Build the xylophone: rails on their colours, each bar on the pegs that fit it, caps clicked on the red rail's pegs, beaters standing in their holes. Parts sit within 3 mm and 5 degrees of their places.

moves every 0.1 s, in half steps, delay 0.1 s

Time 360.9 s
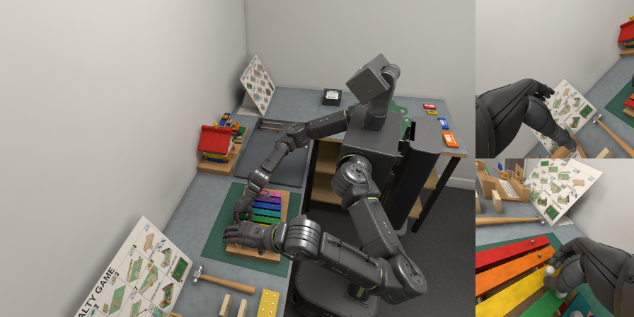C541 R488745431509596473404501471023t512521604i518557605m504557605r492536547l482535542e552695510 L491666356469594516584535458080t513510603i518411604m503410605r489410602l476412586e584675333

R503460500e491474504
R518450521501492502500
R547456557504480505500r500500502l500500502
R577470595506466508500r500500501
R598482619509458508500e540482649
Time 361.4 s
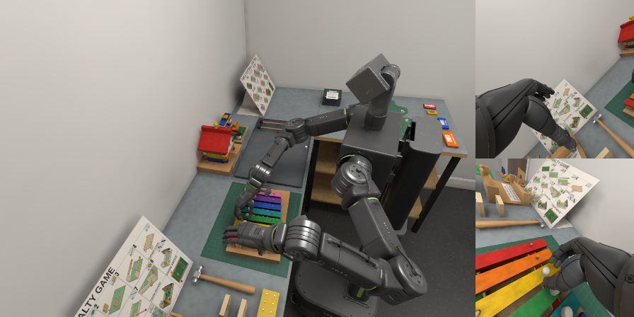C541 R491738436508597475406499466025t512520605i520558605m505558605r492533555l482533550e552691522 L491667356469594516584535458080t513510603i518411604m503410605r489410602l476412586e584675333

R609488631509452508500e554478651
R611492634510450507500e569470651
R614494634510450507500e582470641
R614494634510450507500e592464631
R614494637509450508500e603458623
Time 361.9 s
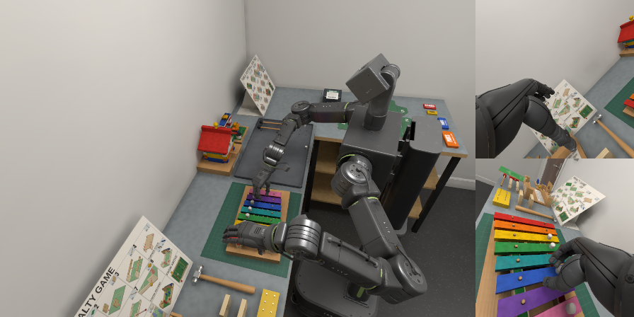C541 R511736461508598484421496439025t512520605i520558605m505558605r492533556l482533550e563687547 L491666356469594516584535458080t513510603i518411604m503410605r489410602l476412586e584675333

R612494638509452508500
R609494641509454508500
R603494643509458508500
R596496648509462506500
R589496651506466505500
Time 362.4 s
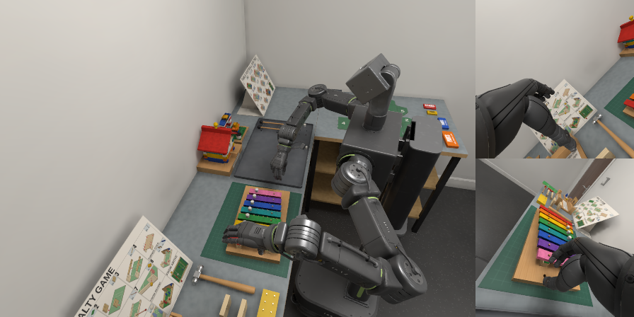C541 R533735490504600493445496417025t512520605i520558605m505558605r492533556l482533550e588679571 L491666356469594516584535458080t513510603i518411604m503410605r489410602l476412586e584675333

R582498655505470504500
R576498657505474504500
R573500663504478502500e635478517
R573502663504482502500e622474507
R574504661504484502500
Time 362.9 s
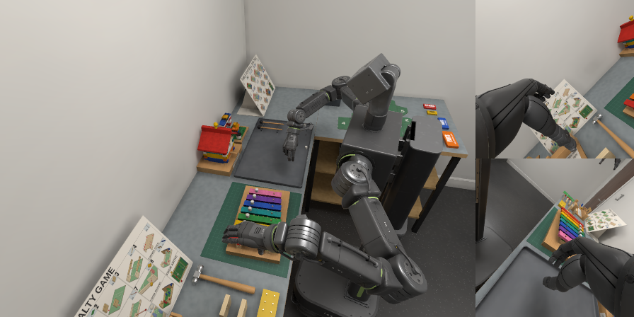C541 R550735522501600498463498407025t512520605i520558605m505558605r492533556l482533550e619675580 L491666356469594516584535458080t513510603i518411604m503410605r489410602l476412586e584675333

R578506659504488502500
R581510657503490500500
R586512653
R584522637
R571536614
